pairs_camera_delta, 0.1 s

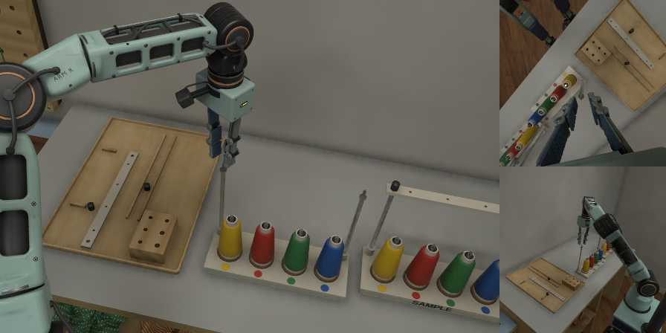R -55 -28 1053, -7 70 71, -73 -52 45, 28. Base. Camera 1028, 6 -69 -72

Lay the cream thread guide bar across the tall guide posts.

position x=-32 y=-16 z=+2 rotation rx=+0.2 ry=-2.7 rz=-2.6 | base forward=+0 left=+0 turn_left=+0.0
